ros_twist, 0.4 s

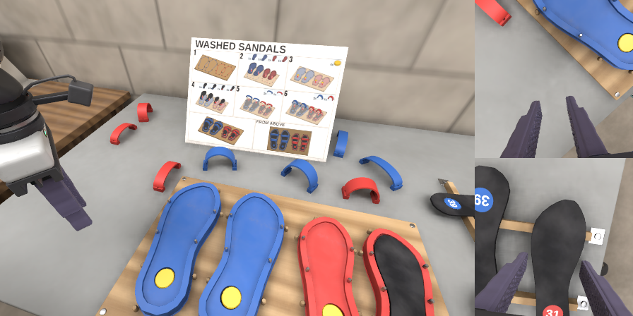R 250 -452 29, 0 0 -100, -100 0 0, 74. L 299 340 114, 0 -1 -100, -60 -80 1, 35. Base. Camera 151 22 436, 72 20 -66, 26 -96 0

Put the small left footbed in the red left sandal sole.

right_twist: {linear: {x: 0.000, y: 0.000, z: 0.015}, angular: {x: 0.00, y: 0.00, z: 0.00}}
right_gripper: {position: 0.054}
left_twist: {linear: {x: 0.000, y: 0.000, z: 0.000}, angular: {x: 0.00, y: 0.00, z: 0.00}}
left_gripper: {position: 0.035}
cmd_vel: {linear: {x: 0.000, y: 0.000}, angular: {z: 0.000}}
